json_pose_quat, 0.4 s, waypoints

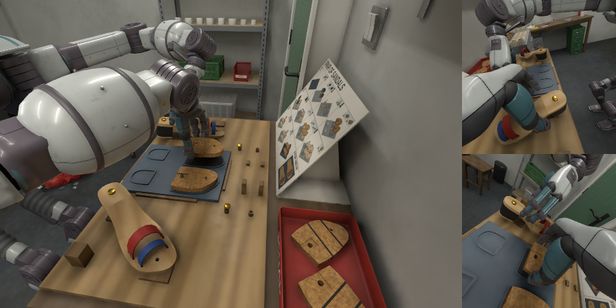R 730 137 79, 5 1 -100, -4 100 1, 76, tips 20 7 154, 30 103 155, 5 105 155. L 623 267 103, -32 -12 -94, -25 97 -4, 83, tips 21 -6 153, 30 -110 155, 6 -110 155. Base. Camera 949 -414 463, -15 79 -59, 98 19 0
{"right": {"position": [0.730, 0.137, 0.079], "rotation": [0.024, -0.019, 1.000, 0.006], "gripper": 0.076, "thumb": [0.020, 0.007, 0.154], "index": [0.030, 0.103, 0.155], "middle": [0.005, 0.105, 0.155]}, "left": {"position": [0.623, 0.267, 0.103], "rotation": [0.167, 0.120, -0.978, 0.039], "gripper": 0.083, "thumb": [0.021, -0.006, 0.153], "index": [0.030, -0.110, 0.155], "middle": [0.006, -0.110, 0.155]}, "base": [0.000, 0.000, 0.000]}

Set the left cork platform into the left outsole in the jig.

{"right": {"position": [0.729, 0.139, 0.073], "rotation": [0.027, -0.017, 0.999, 0.006], "gripper": 0.062, "thumb": [0.025, 0.060, 0.143], "index": [0.029, 0.071, 0.149], "middle": [0.006, 0.087, 0.151]}, "left": {"position": [0.623, 0.268, 0.103]}, "base": [0.000, -0.001, 0.000]}
